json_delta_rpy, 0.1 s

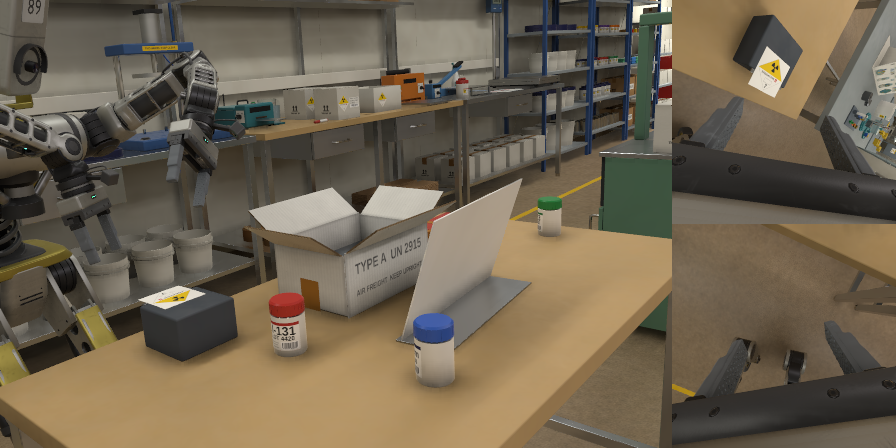R 358 -49 128, 23 11 -97, 43 -90 0, 85. L 536 16 246, 26 -62 -74, 12 -74 66, 85. Base. Camera 1393 -843 455, -51 82 -24, 86 51 -7

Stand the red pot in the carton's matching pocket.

{"left": {"position": {"x": 8.9, "y": 4.4, "z": -4.0}, "rotation": {"roll": 6.4, "pitch": -1.7, "yaw": 0.5}}}
